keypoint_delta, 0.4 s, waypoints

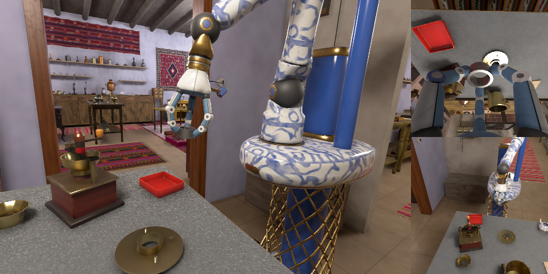R -45 104 555, -16 98 -10, 6 -10 -99, 41, tips 0 -28 146, 25 14 146, -25 14 146. Base. Camera 1140, 1 22 98, 100 -4 0

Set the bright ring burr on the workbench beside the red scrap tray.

R498500502501499485499501515t500516494i480488491m519489492 B528423500
